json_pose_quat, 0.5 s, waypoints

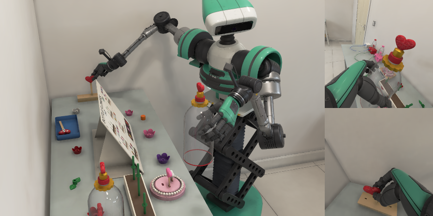R 377 -688 135, 59 -31 -74, -42 -91 4, 6, tips 16 32 124, 26 52 126, 5 53 124, -10 40 62, -20 38 55. L 559 347 322, 60 -53 -59, -66 -75 0, 96, tips 17 8 124, 22 -106 123, 3 -102 123, -14 -99 122, -28 -110 98. Base. Camera 1321 1070 896, -57 -69 -44, -77 64 0
{"right": {"position": [0.377, -0.688, 0.135], "rotation": [0.098, 0.913, -0.194, 0.346], "gripper": 0.006, "thumb": [0.016, 0.032, 0.124], "index": [0.026, 0.052, 0.126], "middle": [0.005, 0.053, 0.124], "ring": [-0.010, 0.040, 0.062], "little": [-0.020, 0.038, 0.055]}, "left": {"position": [0.559, 0.347, 0.322], "rotation": [0.160, 0.834, -0.316, 0.423], "gripper": 0.096, "thumb": [0.017, 0.008, 0.124], "index": [0.022, -0.106, 0.123], "middle": [0.003, -0.102, 0.123], "ring": [-0.014, -0.099, 0.122], "little": [-0.028, -0.110, 0.098]}, "base": [0.000, 0.000, 0.000]}

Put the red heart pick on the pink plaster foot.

{"right": {"position": [0.378, -0.688, 0.157], "rotation": [0.098, 0.913, -0.193, 0.345], "gripper": 0.000, "thumb": [0.017, 0.052, 0.118], "index": [0.022, 0.042, 0.123], "middle": [0.005, 0.046, 0.121], "ring": [-0.010, 0.041, 0.062]}, "left": {"gripper": 0.082, "thumb": [0.017, 0.001, 0.125], "index": [0.023, -0.104, 0.124], "middle": [0.004, -0.099, 0.124], "ring": [-0.014, -0.096, 0.122]}}
